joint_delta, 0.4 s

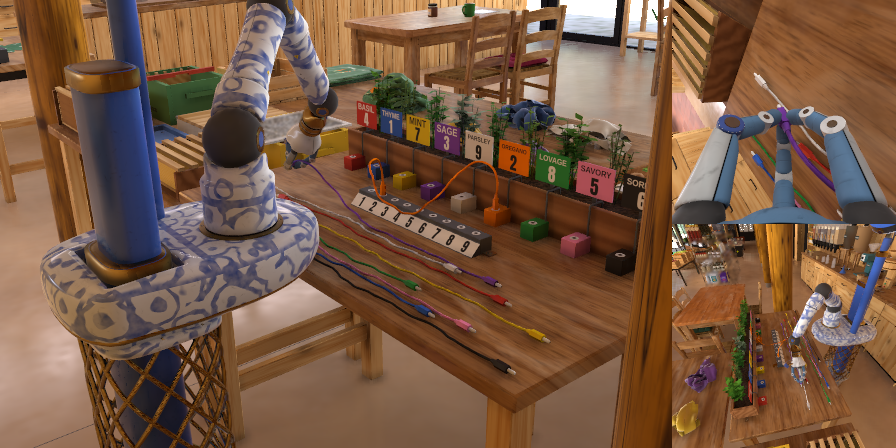R joints -43 47 -10 99 82 38 58, 447 447 899, -1 64 -77, 1 -77 -64, 6, tips 0 -12 145, 10 6 145, -9 5 145. Torso joints 577. Base. Camera -537 -1203 1505, 52 77 -38, 82 -57 -4

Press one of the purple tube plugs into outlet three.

R418414399497318518753531t500529479i464479463m537480463 B500500500
